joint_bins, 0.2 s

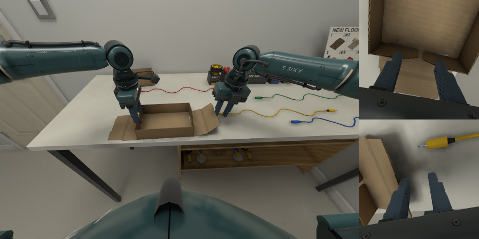R joints 98 46 -95 98 -79 85 -129, 476 -189 896, -1 13 -99, 1 -99 -13, 27. L joints 108 34 -104 97 103 -83 -28, 473 133 910, 1 -1 -100, -100 -2 -1, 47. Torso joints 293. Base. Camera 110 -5 1225, 72 -4 -69, -6 -100 0

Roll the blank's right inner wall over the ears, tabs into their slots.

135 120 134 125 135 136 135 116 128 128 128 128 128 128 128 111 128 128 128 128
